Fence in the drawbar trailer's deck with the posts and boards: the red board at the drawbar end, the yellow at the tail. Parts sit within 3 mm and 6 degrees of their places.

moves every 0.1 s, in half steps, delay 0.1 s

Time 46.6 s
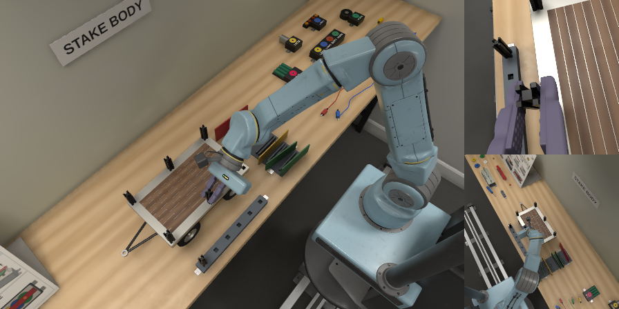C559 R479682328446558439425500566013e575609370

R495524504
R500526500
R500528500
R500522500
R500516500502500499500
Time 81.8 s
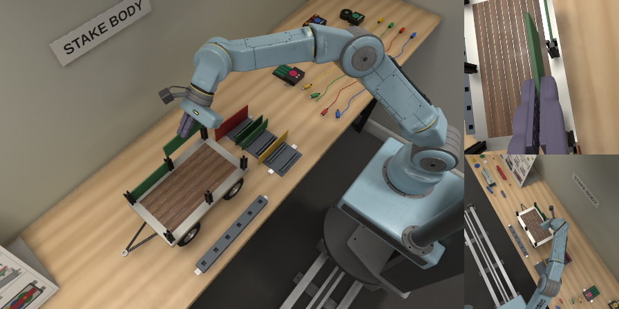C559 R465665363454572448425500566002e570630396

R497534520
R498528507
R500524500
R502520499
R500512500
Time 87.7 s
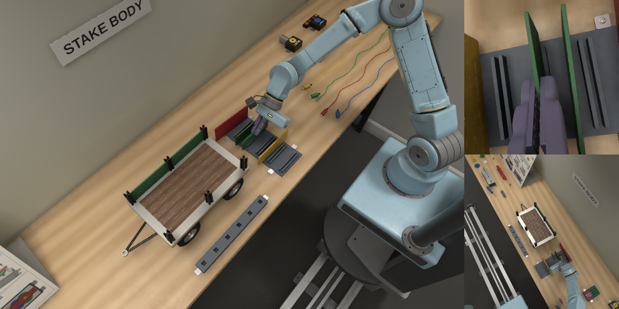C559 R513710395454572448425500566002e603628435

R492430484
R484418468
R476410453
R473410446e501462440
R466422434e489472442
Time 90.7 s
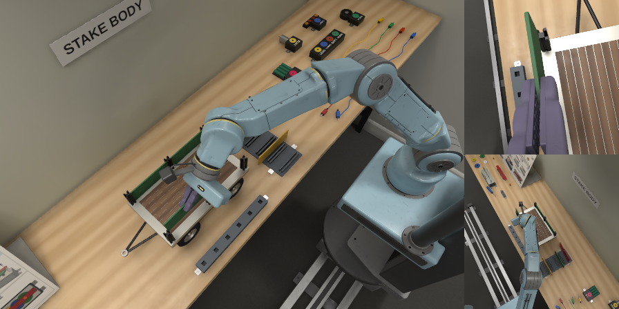C559 R470669316454572448425499567002e569627373

R501526502
R500520500
R500510500
R500504500
hold
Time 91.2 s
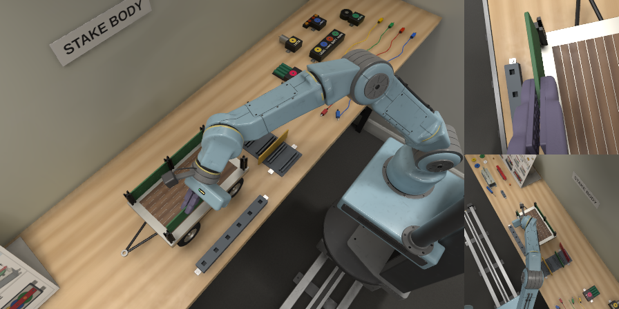C559 R470675316454572448425499566002e568628374

hold
R500514500
R500530500
R500540500
R500540500
R502534499
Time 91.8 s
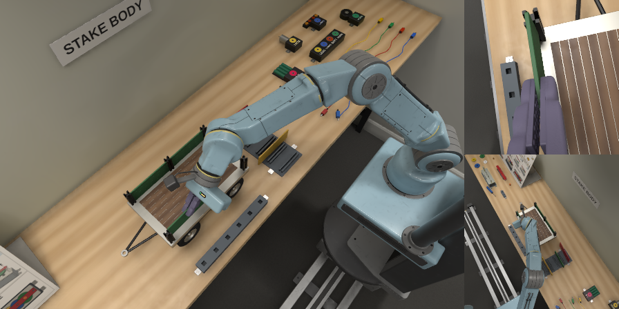C559 R470680316454572448425499566002e567629375

R502528499500500500510
R500516500500500500506
hold
R500502500
hold
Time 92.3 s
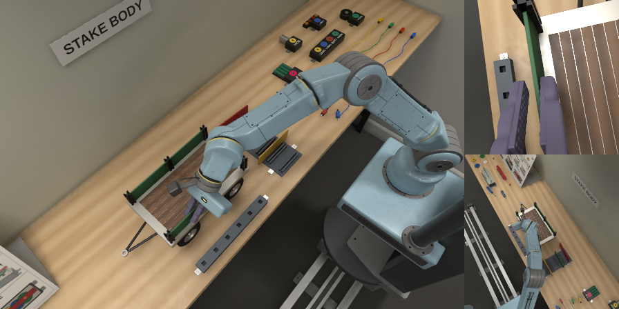C559 R470686316454572448425499566012e566630375

hold
hold
R496490501
R496478506e501498508
R504468516
R513464529
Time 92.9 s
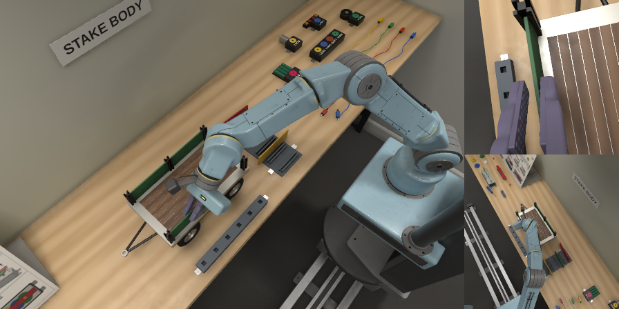C559 R470683317454572448425499566012e566630376

R525460550500502500500
R536462568
R544480582498502501500
R547506591
R549520597
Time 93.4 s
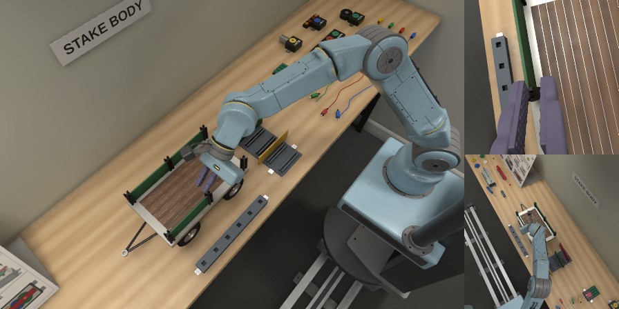C559 R479676334452572449426499568012e576622386

R551520594500502500500e548484570
R551520594e547488568
R551522596e548490565
R550520592499502498500e546494560
R550522592e548496559
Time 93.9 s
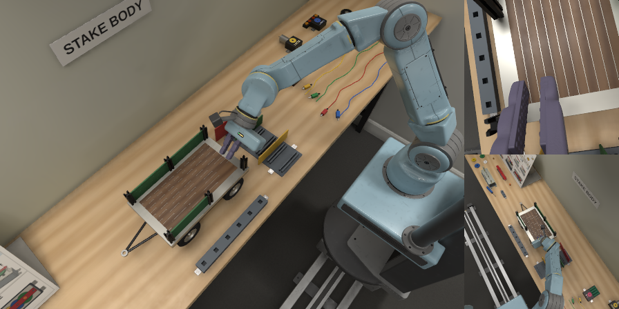C559 R492681360452571449427499568012e589617404

R551522594e548500559
R550522592e549502556
R549522590e548504553
R544520582500502500500e543506546
R532514561e532506533
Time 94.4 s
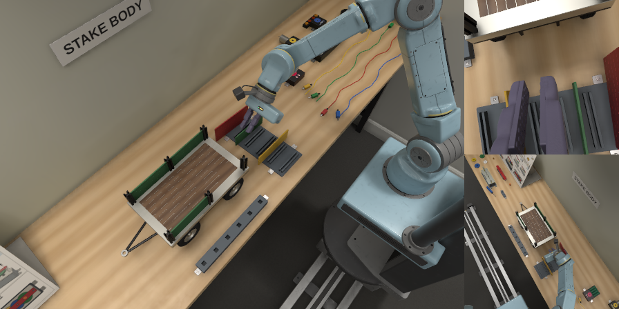C559 R505687385452572450428500569012e603617420

R522508541e521504522
R512506521e511502511
Re501502502
hold
hold
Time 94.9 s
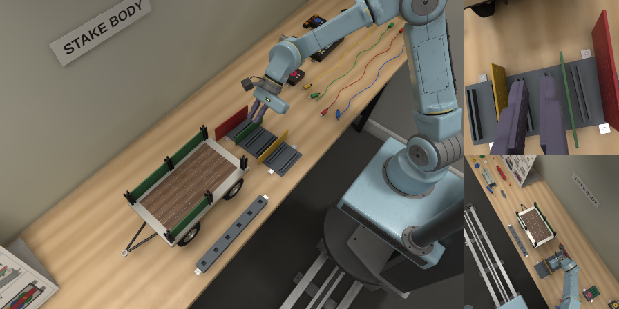C559 R510689392451572450428500570012e608618425

hold
hold
R497514508
R494532517
R494550528
R493558533499502498500
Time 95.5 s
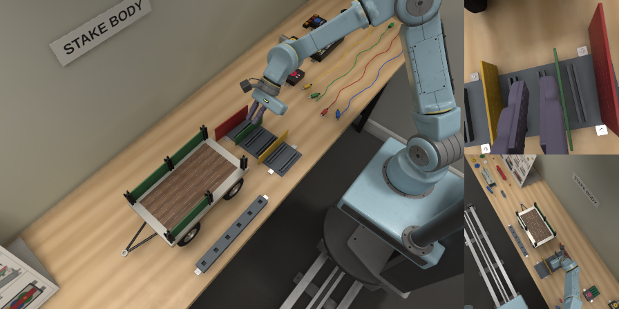C559 R509693395451572450428500570012e607620427

R493558526
R496550517
R500544506e488528524
R501538502e491524521
R502526499
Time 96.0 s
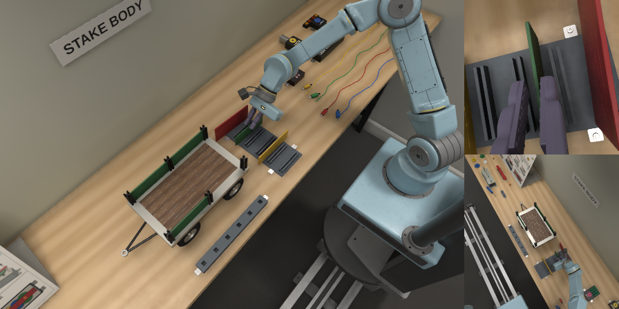C559 R508707400451572450429500570012e602628435

R505514496502500499488
hold
R501500497
hold
hold
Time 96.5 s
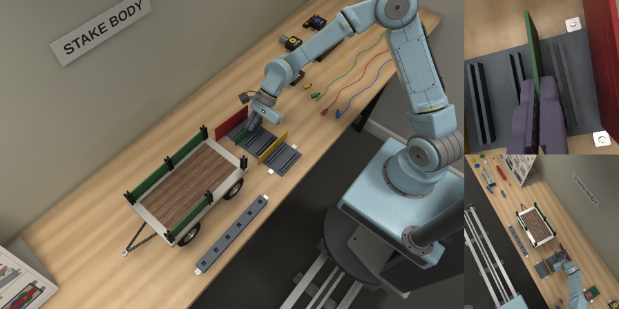C559 R508710399452572451429500570002e601630436

R501480497
R500460494
R495442476500498500500
R487432456
R486426439
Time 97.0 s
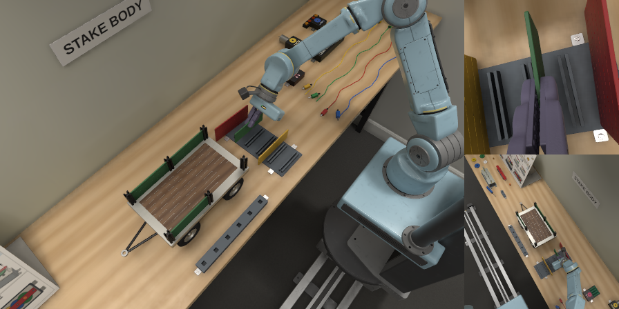C559 R507701396452572450428500570002e603625432

R484422435
R484426429498498501500e500468449
R482432423e496474450
R480442420500498500500e490476446
R479446412
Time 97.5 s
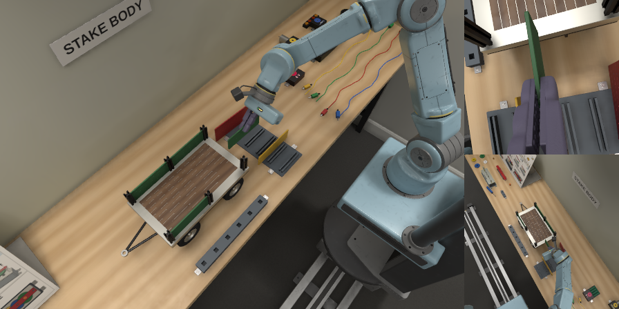C559 R503681377452572449427500569002e603615416

R478454408501498502500
R477458404501496502500
R476462409
R477460406
R481462411500498500500
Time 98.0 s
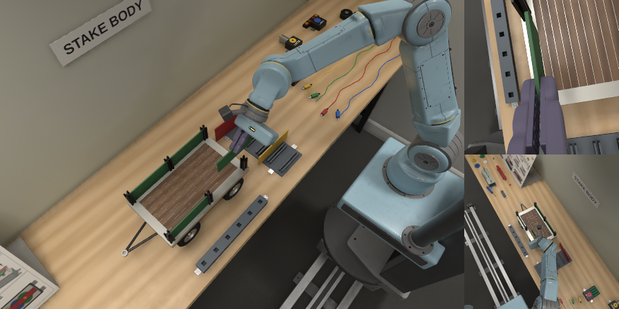C559 R497669351453572449426500567002e597611400

R481466422
R486474439e480504471
R490482457
R495490481
hold
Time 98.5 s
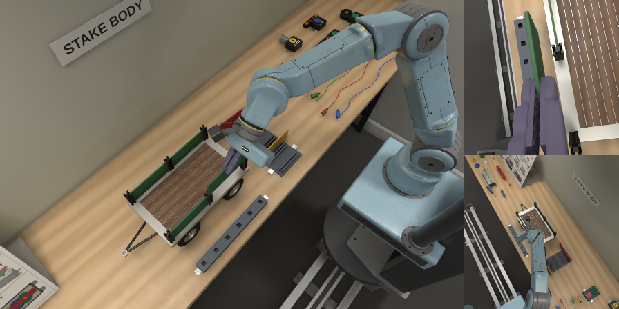C559 R493662334454572448425500567002e592611390

hold
hold
R499514513
R498528529
R496538536498500501500
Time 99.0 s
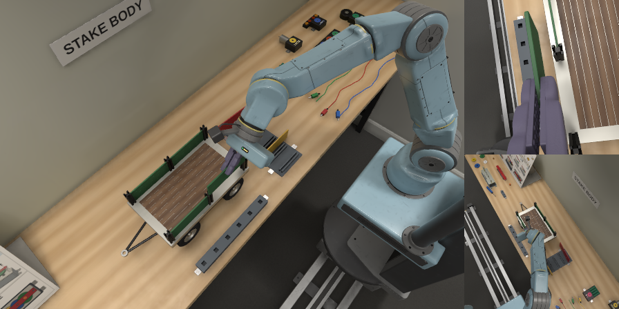C559 R493663336454572448425500567002e592611390

R496538529
R496534519
R499530509501500502500
R503526501
R500520500
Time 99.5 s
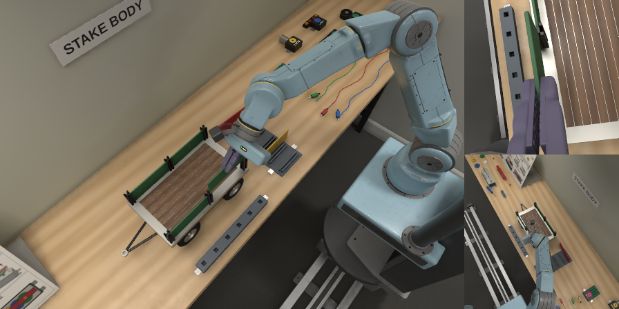C559 R493673341453571448425499567002e590613395

hold
R500502500
hold
hold
R500516500
R500530500
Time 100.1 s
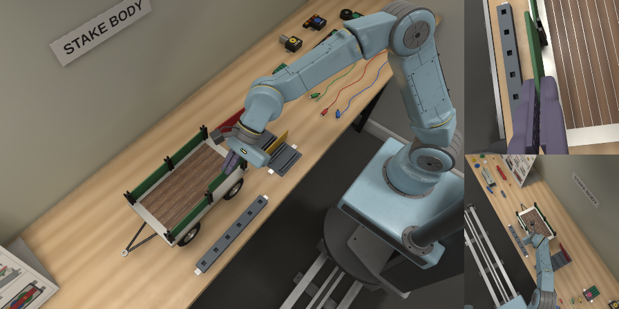C559 R493675341453571448425499567002e589614396

R498540501
R500540500
R500536500
R502528499500500500510
R502516499500500500506
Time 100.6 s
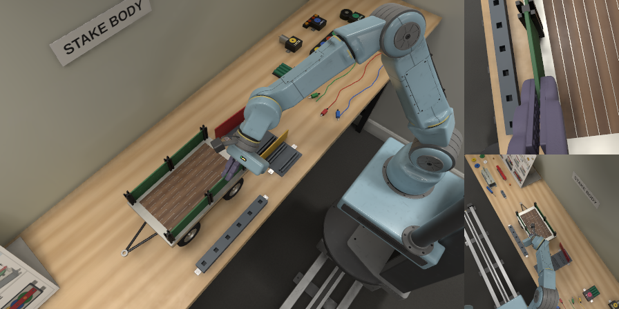C559 R492684342453571448425499567002e586617398

R500506500
hold
hold
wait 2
R499500498
hold
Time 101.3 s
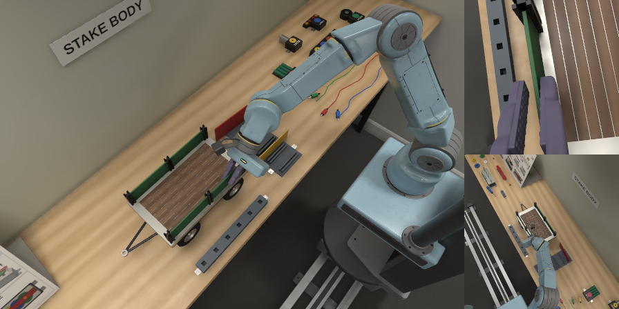C559 R492686342453571448425499567012e585617398

R499500498
hold
hold
R496490501
R493478505
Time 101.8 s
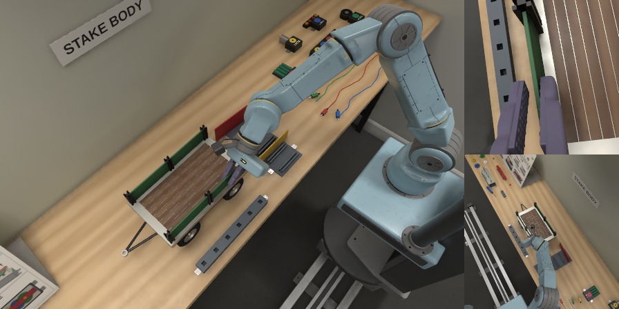C559 R492686341453571448425499567012e585617398

R495462504
R505458507
R530466527e540480515
R557480553499502498500e560474535
R573492569e574472543
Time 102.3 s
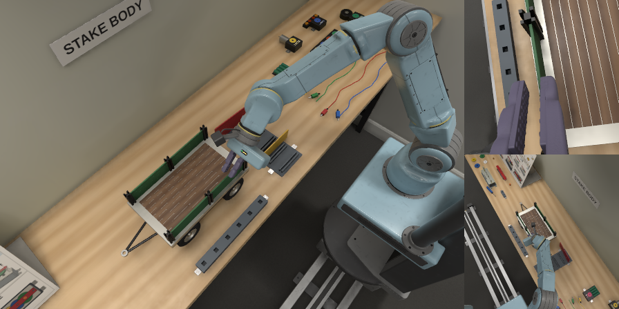C559 R494678344453571448425499566012e590614398

R581500572e580474542
R581508574500502500500e579480541
R579514573e577484533
R577522567e571486523
R571526563e562492523
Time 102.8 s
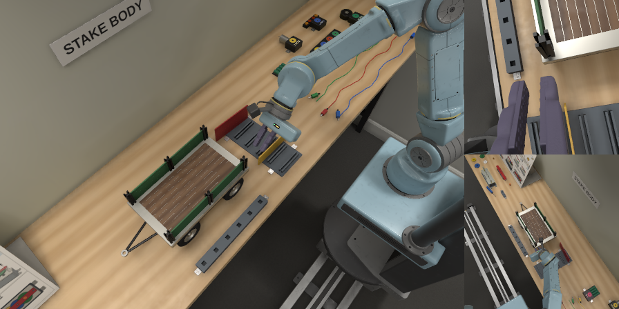C559 R515678363452571449427500568012e611608408

R558524551501502497500e548498525
R537516535e531500520
R517510517e514500510
R507504506e505500502
hold
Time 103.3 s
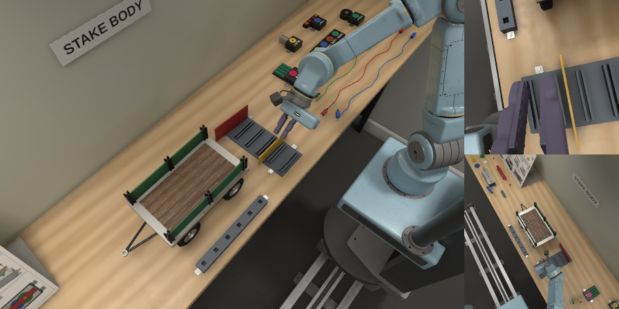C559 R528683375452572450427500569012e622607413

hold
R498518507
R496540517
R494562528498498501500
R495574532
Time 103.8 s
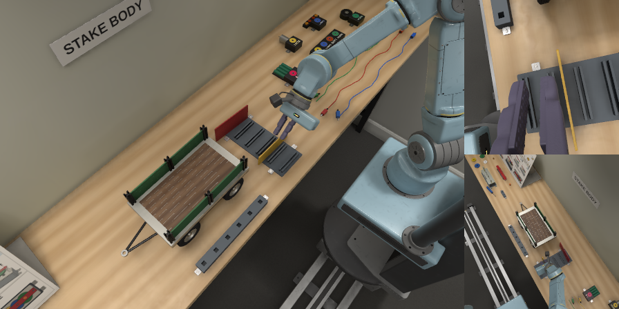C559 R527687377453572450427500569012e620609417

R496576529
R496564519
R499556509
R500546504
R502530499
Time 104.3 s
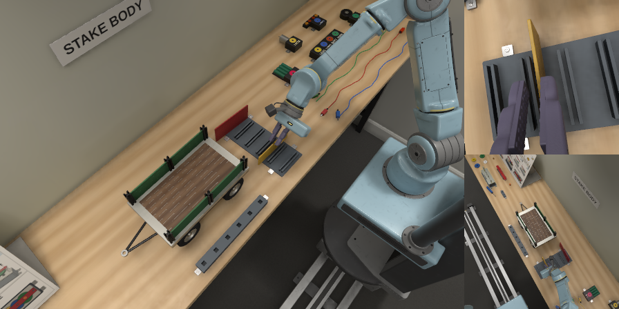C559 R526706383453572449427500568012e612620430

R504516499500500500488
R505506496
hold
hold
hold
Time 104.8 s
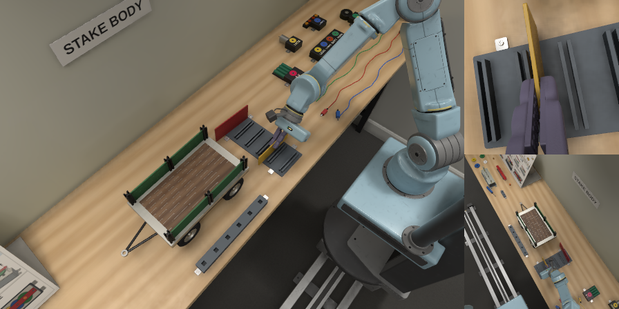C559 R527710383453572449427500568003e610623433

hold
hold
R500480500
R500458500
R493440498502502499500
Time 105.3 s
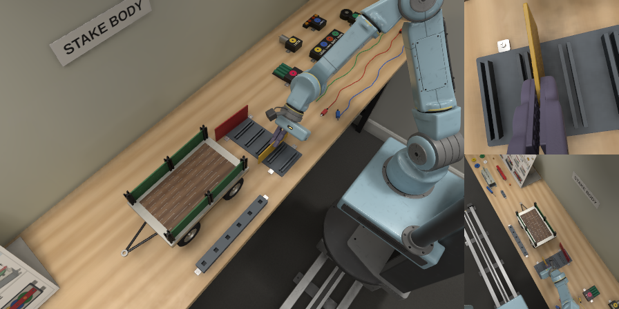C559 R527707383453572449427500568002e611621432

R477430500500506500500
R448428498500516500500
R425436499500526500500e477472438
R409442498500532500500e464478434
R409442498500532500500e462482429
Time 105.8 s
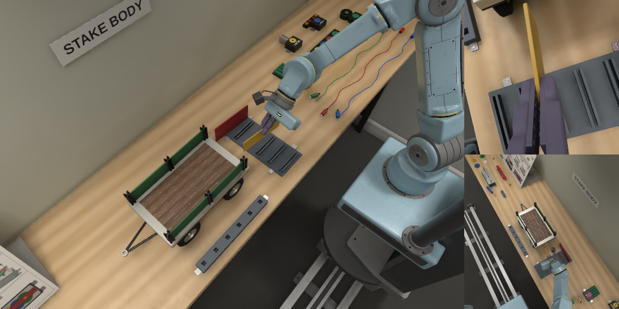C559 R514689382447572456437501578002e612612417

R417446495501534502500
R431452492503536501500
R445458491503538501500
R458464490500538500500
R469470490500536500500
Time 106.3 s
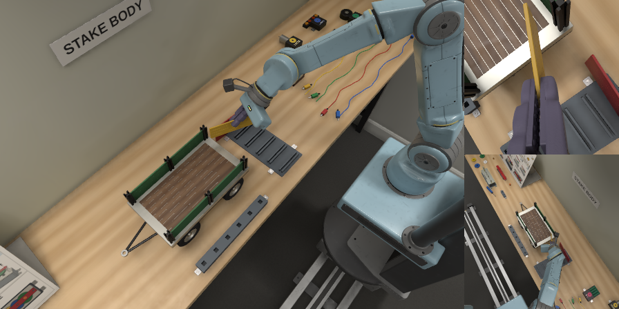C559 R497677380436572474462500592002e604607397

R477474490501532502500
R481478488503530501500
R483480489502532499500
R487484488500528500500
R491486493500520500500
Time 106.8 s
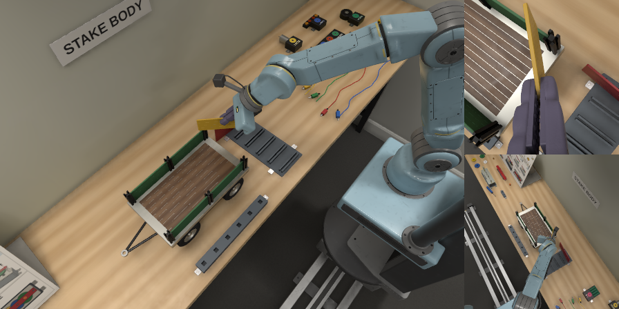C559 R490669377431572496495500600002e602605379

R494490496500516500500
R493492494500516500500
R495492493500516500500
R493490492502516499500
R493490494502516499500
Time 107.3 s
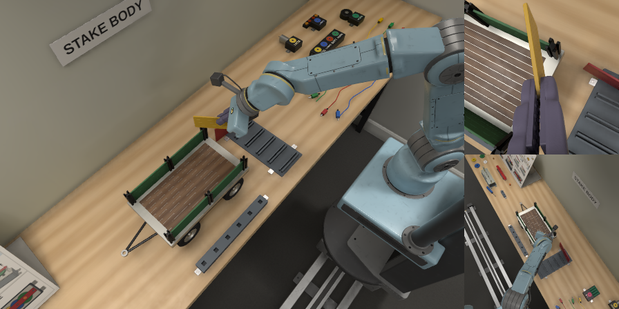C559 R488667375431572507510501599002e601605367

R493488492500518500500
R493486494500522500500
R491484493503524501500
R490484491503526501500
R490480491500530500500
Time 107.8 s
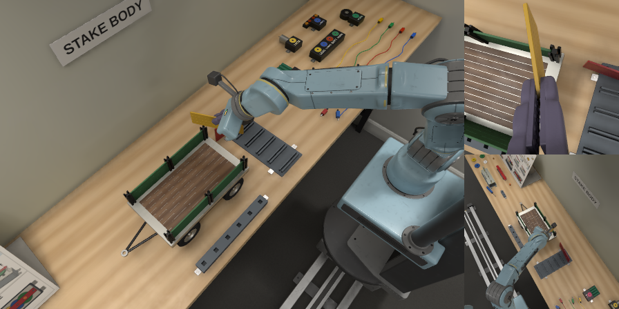C559 R486664373433572518527500596002e598610347

R489476489500532500500
R489474487503536501500e454590389
R489474487503538501500e441610396
R487476483501534502500e437612423
R489478489501530502500e440600454
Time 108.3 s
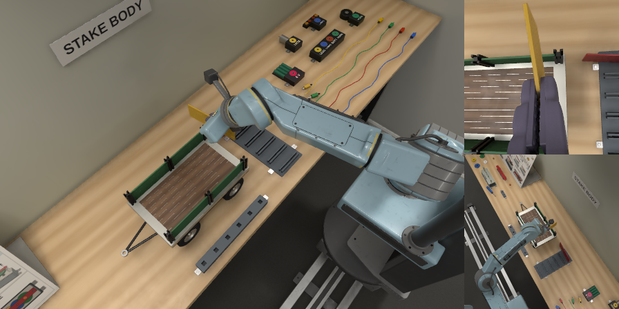C559 R483657369443572540557500582002e588630319

R493488492500518500500e460562479
Re483522496
R501498504500502500500
hold
R503504501
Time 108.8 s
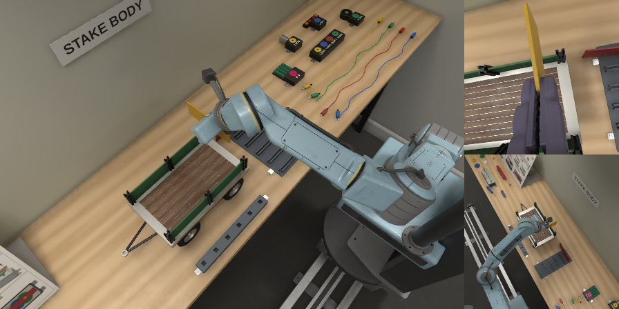C559 R482655367448572546566500575002e579644313

R510516503e503512486
R518532502e504528471
R528548500e505546457
R532556501500502500500e505558456
R526552501e501556463
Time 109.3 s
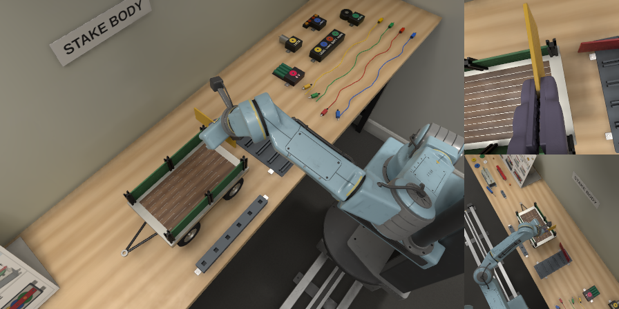C559 R486663367448572546566500575002e580650307

R518544502e501540474
R511534502
R504526500
R500522500
R500520500
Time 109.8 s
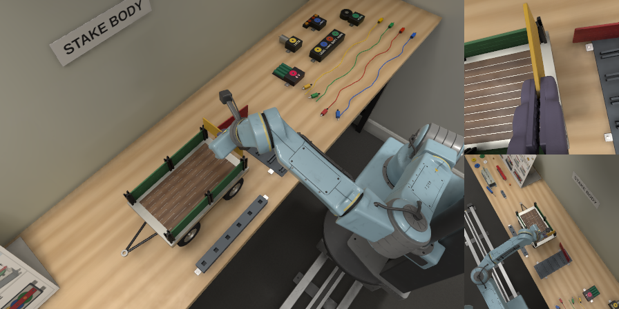C559 R490673368448572546567500574002e581660301

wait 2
R500500500
R500500500
R500502500
R500514500
R498530501
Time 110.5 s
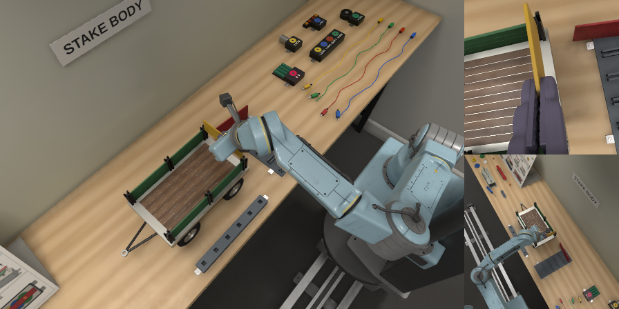C559 R490675368448572546567500574002e581661300

R498538501
R498540501
R500534500
R500528500500500500510
R500516500500500500506
